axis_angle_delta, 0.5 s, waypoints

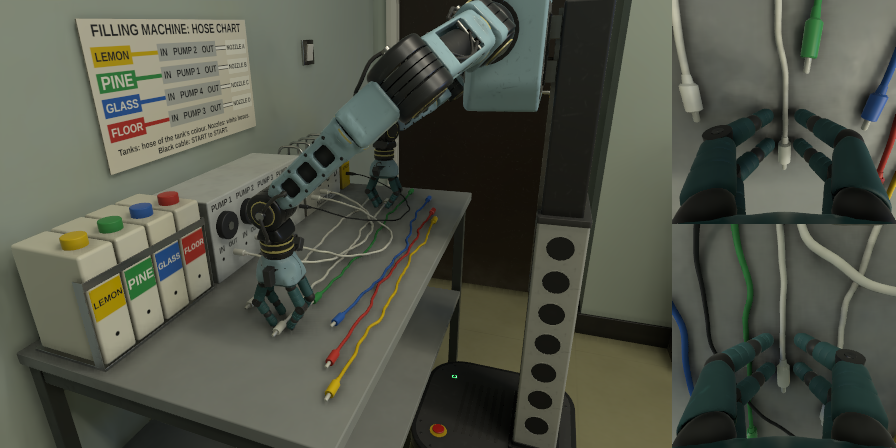R 381 -148 16, 0 5 -100, 100 3 0, 20, tips 19 -18 131, 19 18 131, -19 18 131, -19 -18 131. L 355 514 16, 1 -5 -100, -100 -4 -1, 21, tips 19 18 131, 19 -19 131, -19 -18 131, -19 18 131. Base. Camera -58 1178 501, 39 -85 -37, -92 -40 -5

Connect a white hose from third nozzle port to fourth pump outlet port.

right position: 0.0 0.0 -0.1; rotation: -0.69 0.72 -0.02 0.6; gripper: 0.3; thumb: 0.0 1.0 0.0; index: 0.0 -0.9 0.0; middle: 0.0 -0.9 0.0; ring: 0.0 0.7 0.0
left position: 0.0 0.2 -0.2; rotation: -0.16 0.64 -0.75 0.7; gripper: 0.3; thumb: 0.0 -1.0 0.0; index: 0.0 1.0 0.0; middle: 0.0 0.8 0.0; ring: 0.0 -0.8 0.0
base: 0.0 0.0 0.0
